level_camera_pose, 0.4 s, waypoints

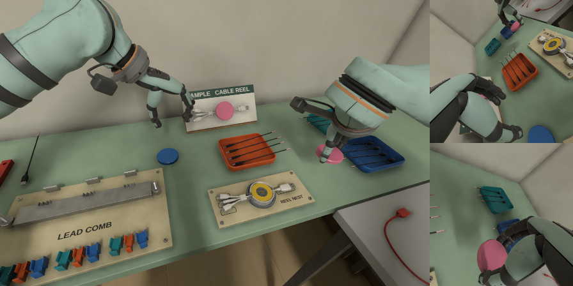R 257 291 305, 1 100 0, 72 -1 70, 50, tips 13 6 104, 18 68 106, 4 69 105. L -81 246 341, 0 100 0, -90 0 -43, 47, tips 13 -9 105, 18 -69 106, 3 -69 106. Base. Camera 369, 2 67 74, 100 -3 0
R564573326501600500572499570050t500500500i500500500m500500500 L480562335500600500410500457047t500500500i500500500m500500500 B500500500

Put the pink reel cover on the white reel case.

R537576314502600499574499567036t500503500i500498500m500499500 L480562335500600500410500457048t500501500
